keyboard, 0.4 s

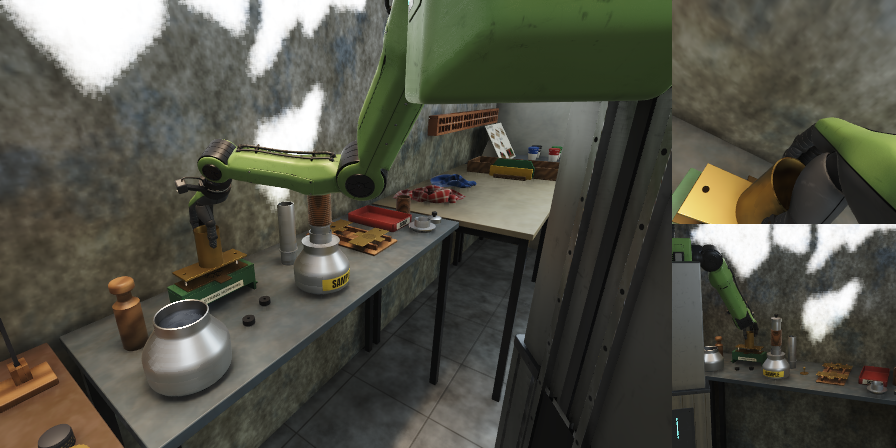R -312 307 764, 1 100 2, -66 -1 75, 49, tips 15 14 125, 22 79 126, 4 79 125, -13 71 122. Base. Camera 480, -1 34 94, 100 2 0

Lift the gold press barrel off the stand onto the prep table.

> s2 x14
